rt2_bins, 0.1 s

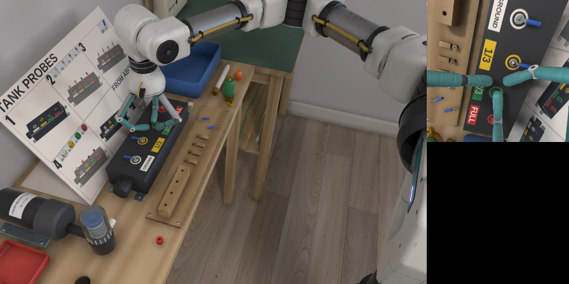R 623 -128 65, 0 0 -100, 99 -11 0, 18, tips 0 -16 167, 14 8 167, -13 8 167. Base. Camera 204 397 741, 29 -61 -73, -90 -44 1

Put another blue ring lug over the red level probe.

0 124 119 127 128 128 95 228 128 128 128 128 128 128 128 128 128 128 128 128
